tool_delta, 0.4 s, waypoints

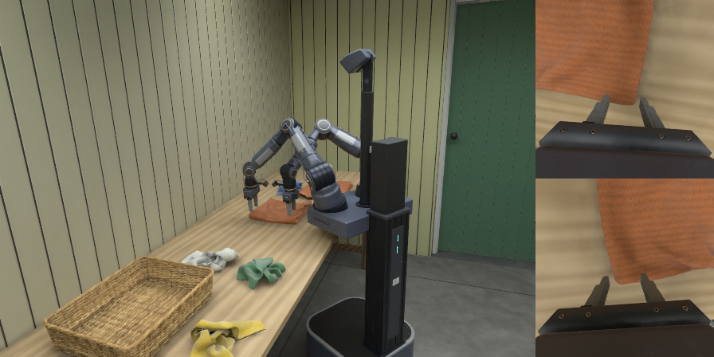R 90 735 1920, 5 99 11, 40 -12 91, 55. L -116 737 2010, 4 99 12, -40 12 -91, 54. Base. Camera 1612, -1 28 96, 100 5 0

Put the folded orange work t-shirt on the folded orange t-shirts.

R501478521498500500500 L500523519502500500503
